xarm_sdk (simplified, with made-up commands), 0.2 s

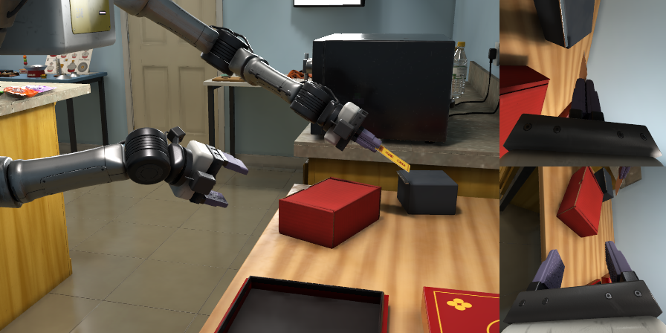R 347 -63 147, 74 53 -42, 51 -2 86, 65. L 651 188 165, 83 -22 -51, 49 -13 86, 1. Base. Camera 454 -1043 453, -7 96 -27, 100 7 0
right.set_servo_cartesian([346.9, -62.9, 147.3, 116.2, -16.3, 117.7])
right.set_gripper_position(589)
left.set_servo_cartesian([650.8, 187.7, 165.1, 120.4, 0.2, 75.1])
left.set_gripper_position(5)
base.move(0.0, 0.0, 0.0)

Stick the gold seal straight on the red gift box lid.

right.set_servo_cartesian([346.8, -62.8, 147.4, 116.2, -16.3, 117.7])
left.set_servo_cartesian([606.2, 157.5, 165.6, 120.5, -0.1, 66.2])
left.set_gripper_position(47)
base.move(0.1, 0.1, 0.0)
